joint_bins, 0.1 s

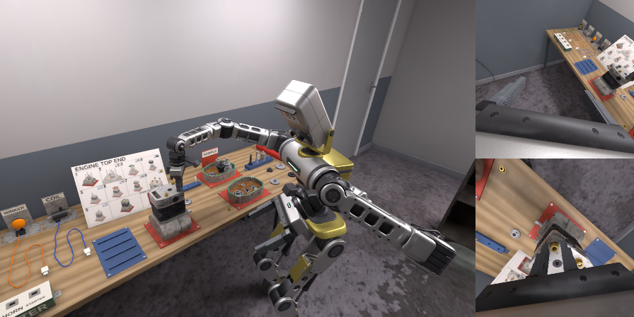R joints 103 24 -101 62 -77 90 -127, 566 -169 238, 0 0 -100, 27 96 0, 23. L joints 67 100 -32 128 -84 63 24, 404 347 421, 80 -17 -58, -21 -98 1, 110. Torso joints 388. Base. Camera 612 797 893, -27 -84 -47, -96 29 4

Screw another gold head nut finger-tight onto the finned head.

128 128 128 128 128 128 128 0 128 128 128 128 128 128 128 255 128 128 128 128
